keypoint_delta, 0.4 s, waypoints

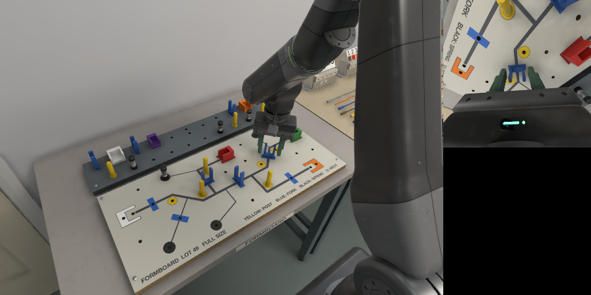R 152 561 581, 0 100 0, -98 0 20, 46. Base. Camera 591, 1 69 72, 100 -2 0

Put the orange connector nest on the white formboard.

R496443520500500506498500495 B500500500
